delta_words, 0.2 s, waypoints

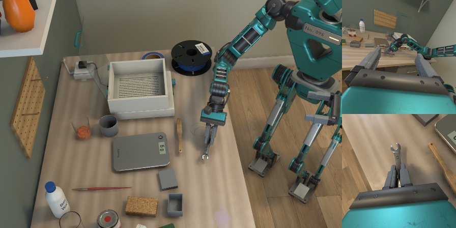R 111 1208 966, -19 78 -60, -95 0 30, 13. L 452 991 939, -95 7 30, 29 -8 95, 94. Camera 2006, -2 73 68, 100 3 0

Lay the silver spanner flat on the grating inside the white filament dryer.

R left 24 up 42 away 21 cw 1 close 13 L right 0
